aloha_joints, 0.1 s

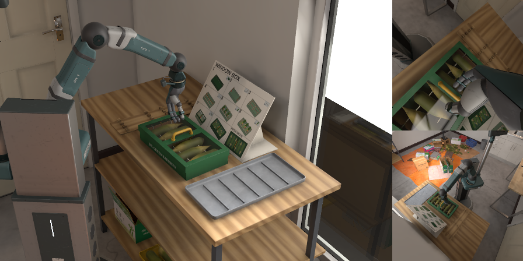R joints 62 26 97 57 -99, 256 -449 1025, -48 -35 -80, 64 49 -60, 40, tips 15 19 124, 23 74 125, 6 75 125. Torso joints 655. Base. Camera -1685 -633 2199, 84 5 -54, 6 -100 0
[1.085, 0.460, 1.701, 0.991, -1.730, 0.42, 0.015, 0.019, 0.124, 0.023, 0.074, 0.125, 0.006, 0.075, 0.125, 0.655, 0.000, 0.000, 0.000]

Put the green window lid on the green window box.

[1.082, 0.332, 1.768, 1.054, -1.726, 0.42, 0.016, 0.019, 0.124, 0.023, 0.074, 0.125, 0.006, 0.075, 0.125, 0.655, 0.000, 0.000, 0.000]
